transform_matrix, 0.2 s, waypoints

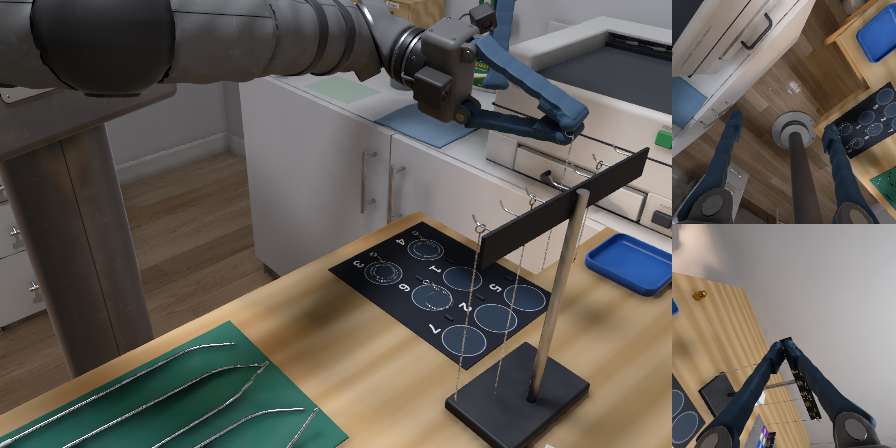R 640 183 246, 99 -8 -14, 12 -24 96, 0. L 444 466 189, 0 0 -100, 44 -90 0, 124. Camera 786 -373 477, -51 67 -54, 80 60 -1
right matrix: 0.115 0.117 0.986 0.640 0.968 -0.236 -0.084 0.183 0.223 0.965 -0.141 0.246; gripper: 0.000
left matrix: 0.900 0.436 0.002 0.444 0.436 -0.900 0.003 0.466 0.003 -0.002 -1.000 0.189; gripper: 0.124

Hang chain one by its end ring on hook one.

right matrix: 0.024 0.041 0.999 0.666 0.997 -0.070 -0.021 0.177 0.069 0.997 -0.043 0.252; gripper: 0.001
left matrix: 0.900 0.436 0.001 0.444 0.436 -0.900 0.003 0.466 0.003 -0.002 -1.000 0.189
